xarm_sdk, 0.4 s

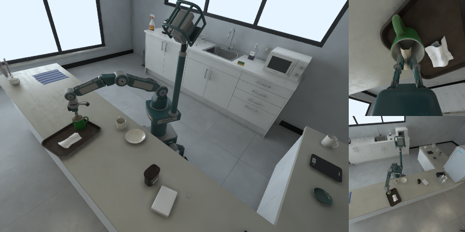R 704 11 116, -1 0 -100, -1 100 0, 10. Base. Camera 570 1203 1052, -40 -66 -64, -89 43 12
arm.set_servo_cartesian([704.0, 11.2, 116.2, 179.7, -0.4, -179.5])
arm.set_gripper_position(127)
base.move(0.0, 0.0, 0.0)

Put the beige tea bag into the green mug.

arm.set_servo_cartesian([704.6, 11.2, 109.5, 179.6, -0.3, -179.5])
arm.set_gripper_position(508)
base.move(0.1, -0.1, 0.0)
